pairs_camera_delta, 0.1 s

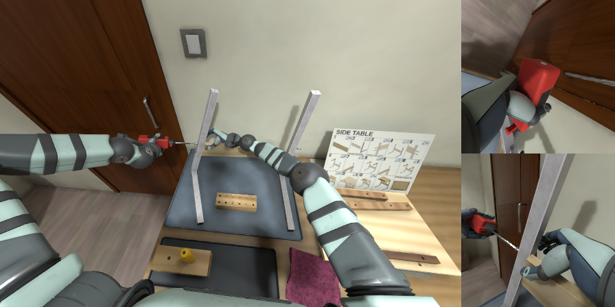R -115 -52 699, -84 45 32, -35 -88 30, 49, tips 13 8 104, 18 71 106, 4 70 106, -11 71 102. L -301 -69 654, 13 -75 65, 37 -57 -73, 11, tips 17 -25 101, 18 -52 104, 4 -46 101, -10 -53 101. Base. Head 6 48. Camera 701, 0 -67 -74

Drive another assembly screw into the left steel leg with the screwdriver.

R: position x=+0 y=+0 z=+0 grip=+1 thumb thumb_x=+0 thumb_y=+0 thumb_z=+0 index index_x=+0 index_y=+0 index_z=+0 middle middle_x=+0 middle_y=+0 middle_z=+0 | L: position x=-2 y=+0 z=-1 rotation rx=-0.2 ry=-0.3 rz=+0.3 grip=-11 thumb thumb_x=+4 thumb_y=-37 thumb_z=-20 index index_x=-2 index_y=+33 index_z=-16 middle middle_x=+0 middle_y=+4 middle_z=-2 ring ring_x=+0 ring_y=+5 ring_z=-2 | base forward=+0 left=+0 turn_left=+0.0
